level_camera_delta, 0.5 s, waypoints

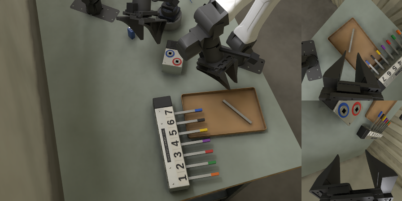R -7 831 648, -6 74 -67, 71 -44 -55, 75. L 244 852 490, 34 88 -32, -70 1 -71, 32. Camera 985, -1 89 45, 100 1 0

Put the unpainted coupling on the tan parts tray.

R500500500500500500500 L505498504502499498499
